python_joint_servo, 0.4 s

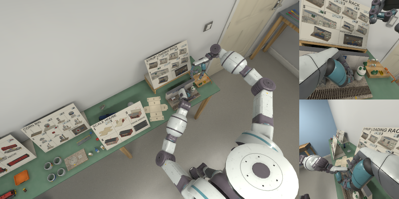R joints 72 66 -58 70 133 -84 -27, 647 -455 1127, -45 54 -72, 76 65 1, 26, tips 22 26 153, 22 90 154, 9 54 93. L joints 51 0 -63 85 17 -51 82, 634 -393 933, -7 -71 -70, -100 8 2, 2, tips 22 -43 153, 24 -75 155, 9 -55 79. Torso joints 551. Base. Camera 257 333 2392, 35 -26 -90, -65 -76 -4
right.servo_j([1.259, 1.146, -1.020, 1.224, 2.320, -1.458, -0.472])
right.gripper.move(0.026)
right.move_thumb(0.022, 0.026, 0.153)
right.move_index(0.022, 0.090, 0.154)
right.move_middle(0.009, 0.054, 0.093)
left.servo_j([0.882, -0.005, -1.099, 1.483, 0.304, -0.884, 1.425])
left.gripper.move(0.002)
left.move_thumb(0.022, -0.043, 0.153)
left.move_index(0.024, -0.075, 0.155)
left.move_middle(0.009, -0.055, 0.079)
torso.move(0.551)
base.move(0.000, 0.000, 0.000)

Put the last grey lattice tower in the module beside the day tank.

right.servo_j([1.259, 1.145, -1.021, 1.223, 2.320, -1.459, -0.472])
right.gripper.move(0.027)
right.move_thumb(0.022, 0.025, 0.153)
right.move_middle(0.009, 0.054, 0.092)
left.servo_j([0.876, -0.005, -1.099, 1.476, 0.300, -0.875, 1.423])
left.gripper.move(0.000)
left.move_thumb(0.023, -0.045, 0.152)
left.move_index(0.025, -0.071, 0.154)
left.move_middle(0.009, -0.055, 0.080)
